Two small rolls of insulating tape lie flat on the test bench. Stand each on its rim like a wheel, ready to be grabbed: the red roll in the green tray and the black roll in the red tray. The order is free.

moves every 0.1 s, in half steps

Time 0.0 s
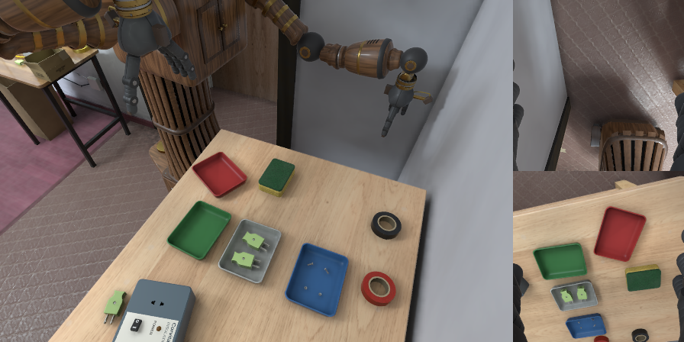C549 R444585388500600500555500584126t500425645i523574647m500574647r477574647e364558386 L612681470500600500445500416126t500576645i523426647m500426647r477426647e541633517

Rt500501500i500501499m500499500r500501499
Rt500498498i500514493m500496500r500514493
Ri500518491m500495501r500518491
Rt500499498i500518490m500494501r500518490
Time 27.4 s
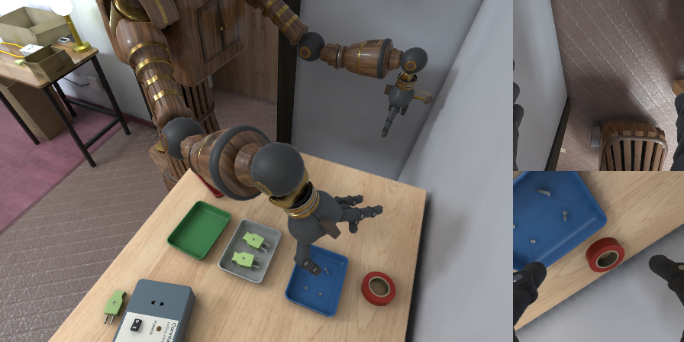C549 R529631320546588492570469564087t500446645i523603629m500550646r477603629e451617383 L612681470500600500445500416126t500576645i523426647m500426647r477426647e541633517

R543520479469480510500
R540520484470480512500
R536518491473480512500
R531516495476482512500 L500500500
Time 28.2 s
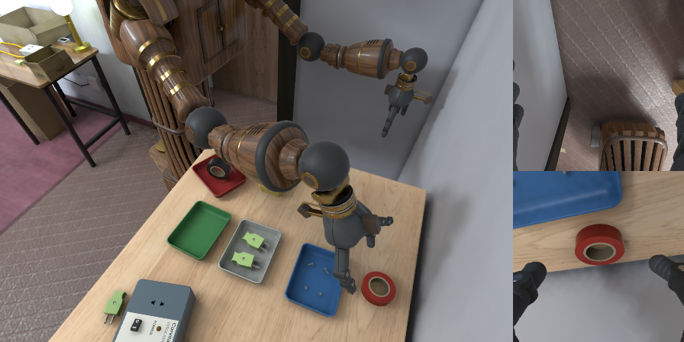C549 R541637316538589475555500584087t500446645i523603629m500550646r477603629e463615389 L612681470500600500445500416126t500576645i523426647m500426647r477426647e541633517

hold
hold
R509510495497500494500
R519522488493500490500
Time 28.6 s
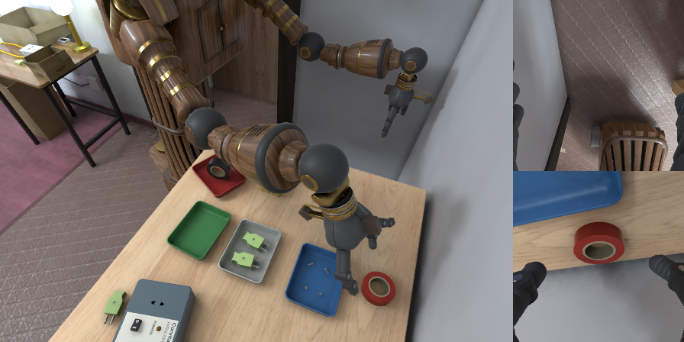C549 R542639315540588474555500584087t500446645i523603629m500550646r477603629e463616390 L612681470500600500445500416126t500576645i523426647m500426647r477426647e541633517

R523534484492500488500
R527538483492500486500
R523538487493500490500
R515534489496500493500
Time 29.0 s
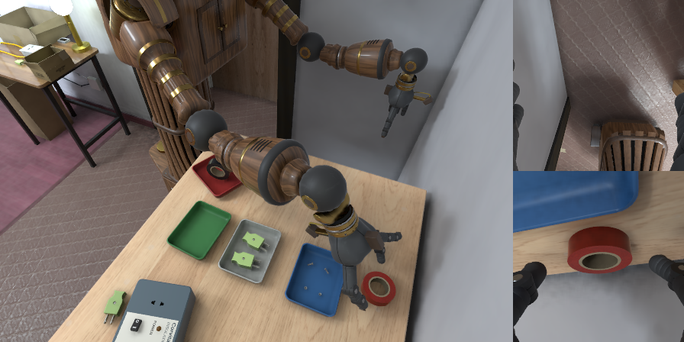C549 R547647312547583469555500584087t500446645i523603629m500550646r477603629e463618391 L612681469500600500445500416126t500576645i523426647m500426647r477426647e541633516

R510526493
R510520496499500499500
hold
hold
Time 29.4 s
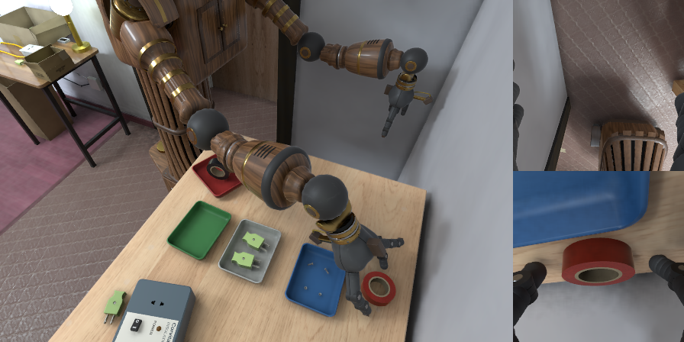C549 R549651311548582469555500584087t500446645i523603629m500550646r477603629e464618391 L613681470500600500445500416126t500576645i523426647m500426647r477426647e541633517

R499498501
hold
hold
R496500498 L499498499
Rt500518500m500484501
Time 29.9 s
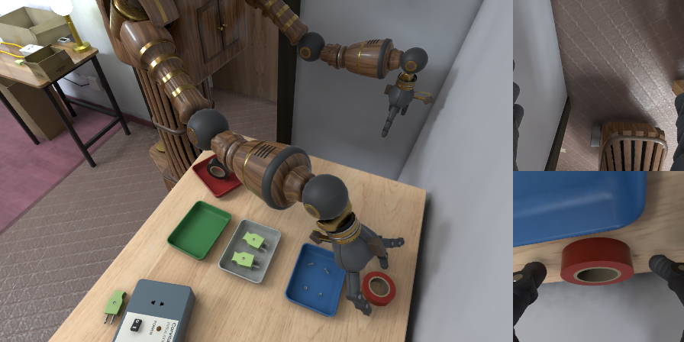C549 R549651311548582469555500584087t500446645i523603629m500550646r477603629e464618391 L612681470500600500445500416126t500576645i523426647m500426647r477426647e541633517

R497498500
Rm500484500
Rm500491500
Rt500505499m500494499
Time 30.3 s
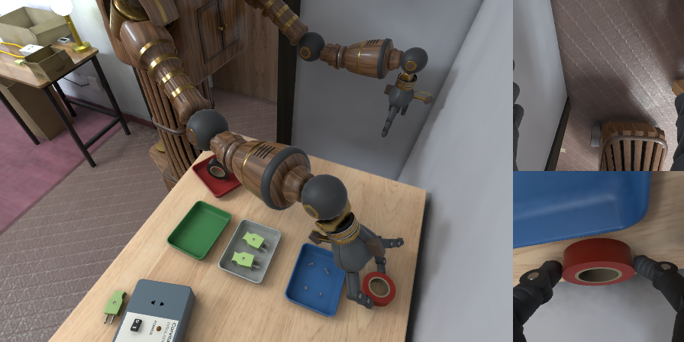C549 R549651311548582469555500584057t500461645i523603629m500536647r477603629e464618391 L612681470500600500445500416126t500576645i523426647m500426647r477426647e541633516

Rt500509498m500490499
Rt500512497m500487498
Rt500514497m500483497
Rt500515497
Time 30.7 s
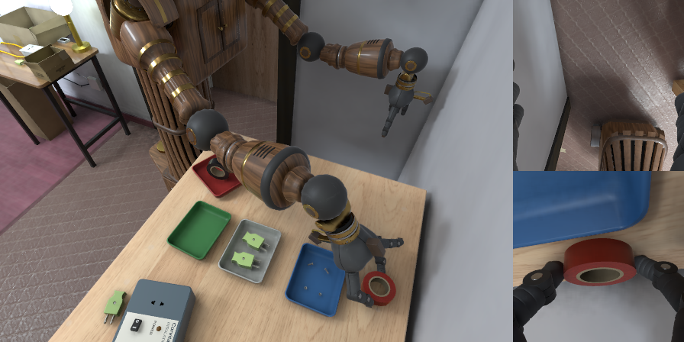C549 R549651311548582469555500584055t500463644i523603629m500536647r477603629e464618391 L612681470500600500445500416126t500576645i523426647m500426647r477426647e541633516

Rt500515498m500482497
hold
R499498501 L499498501
hold
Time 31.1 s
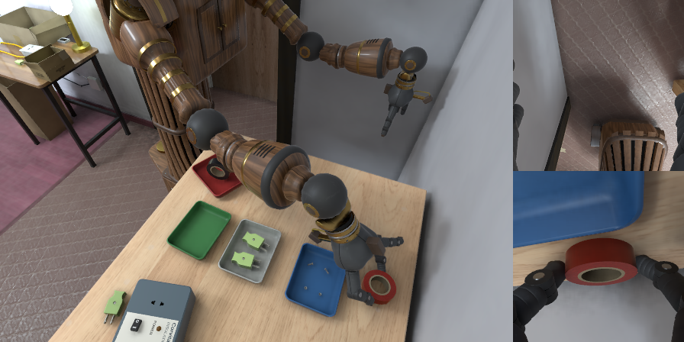C549 R549651311548582469555500584054t500465645i523603629m500537647r477603629e464618392 L612681470500600500445500416126t500576645i523426647m500426647r477426647e541633517

hold
L500500497
R496500496
hold
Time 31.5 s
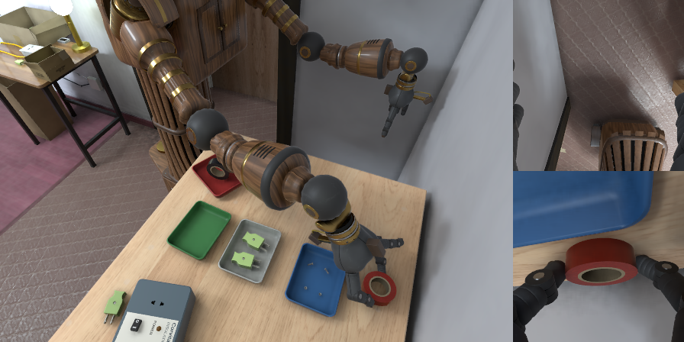C549 R549651310548582469555500583054t500465645i523603629m500537647r477603629e464618391 L612681470500600500445500416126t500576645i523426647m500426647r477426647e541633516

hold
hold
R497474503504504499500
R493450504510508496500
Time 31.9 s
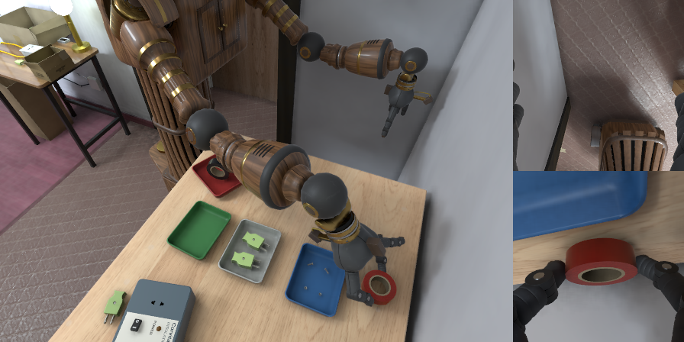C549 R548647311548582470557497582054t500465645i523603629m500537647r477603629e464617391 L612681470500600500445500416126t500576645i523426647m500426647r477426647e541633516

R484442507519512494500
R477448508524516494500
R473456509527520491500 L500498500
R469460510529520490500
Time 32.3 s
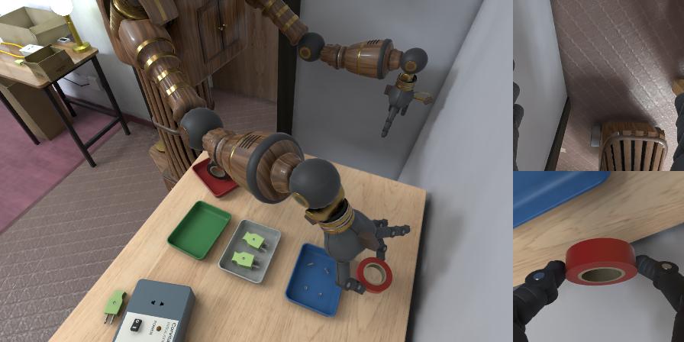C549 R543637312550584478566479572054t500465645i523603629m500537647r477603629e461614387 L612681469500600500445500416126t500576645i523426647m500426647r477426647e541633516

R464464512530520491500
R463466513530520494500
R458470517530520494500 L500500500
R453472517530520494500
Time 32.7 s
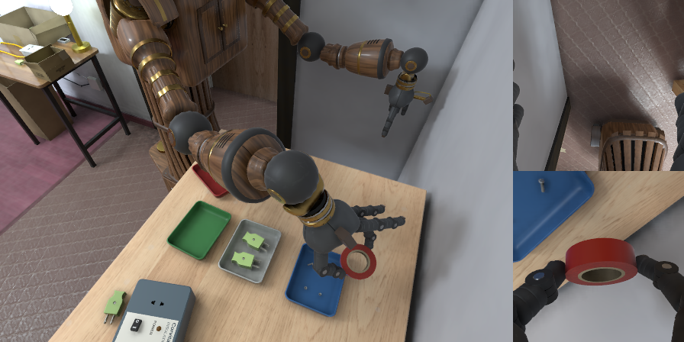C549 R534630316552585490575461554054t500465645i523603629m500537647r477603629e455613384 L613681470500600500445500416126t500576645i523426647m500426647r477426647e541633517

R446474518530520494500
R443474518530520494500
R439478519531520495500
R436480522531520495500
